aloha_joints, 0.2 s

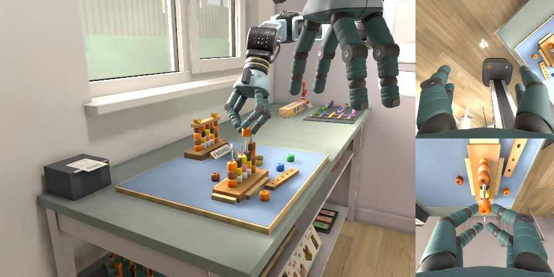R joints 106 72 -112 132 -99 55 108, 436 -174 167, 34 33 -88, -70 72 0, 17, tips 19 -16 131, 19 17 131, -19 10 129, -19 -10 129. L joints 114 48 -97 105 -72 96 -33, 446 185 289, 0 0 -100, 0 -100 0, 112, tips 19 66 131, 19 -66 131, -19 -66 131, -19 66 131. Torso joints 639. Base. Camera 684 526 337, -21 -94 -26, -97 23 -4
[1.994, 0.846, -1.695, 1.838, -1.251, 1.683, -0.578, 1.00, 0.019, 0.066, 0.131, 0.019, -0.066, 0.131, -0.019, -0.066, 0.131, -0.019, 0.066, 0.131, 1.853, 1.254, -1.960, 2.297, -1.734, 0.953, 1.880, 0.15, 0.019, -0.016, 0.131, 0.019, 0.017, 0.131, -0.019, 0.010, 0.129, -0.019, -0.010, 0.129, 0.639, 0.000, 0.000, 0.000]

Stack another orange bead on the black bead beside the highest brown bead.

[1.993, 0.846, -1.695, 1.838, -1.251, 1.683, -0.578, 1.00, 0.019, 0.066, 0.131, 0.019, -0.066, 0.131, -0.019, -0.066, 0.131, -0.019, 0.066, 0.131, 1.848, 1.255, -1.964, 2.298, -1.744, 0.949, 1.884, 0.03, 0.019, -0.011, 0.129, 0.019, 0.009, 0.128, -0.019, 0.010, 0.128, -0.019, -0.011, 0.128, 0.639, 0.000, 0.000, 0.000]
